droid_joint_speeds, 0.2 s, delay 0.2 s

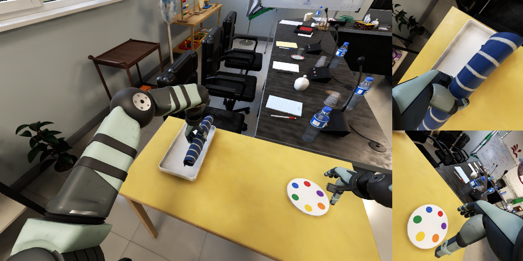R joints 136 45 29 114 36 14 -32, 528 -275 144, 0 0 -100, 100 0 0, 81, tips 13 -10 103, 18 89 104, 3 89 106, -11 90 102. L joints 109 14 41 58 59 -38 49, 602 190 103, 2 -61 -79, 3 -79 61, 16, tips 13 -23 104, 18 -52 105, 3 -52 105, -10 -55 102. Torso joints 707. Base. Camera 131 29 662, 65 26 -71, 37 -93 0

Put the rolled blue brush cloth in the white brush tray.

[0.00, 0.00, 0.00, 0.00, 0.00, 0.00, 0.00, 0.00, 0.000, 0.000, 0.000, 0.000, 0.000, 0.000, 0.000, 0.000, 0.000, 0.000, 0.000, 0.000, -0.11, 0.06, 0.02, -0.04, -0.11, 0.00, -0.02, 0.98, 0.000, 0.000, 0.000, 0.000, 0.000, 0.000, 0.000, 0.000, 0.000, 0.000, 0.000, 0.000, 0.000, 0.000, 0.000, 0.00]
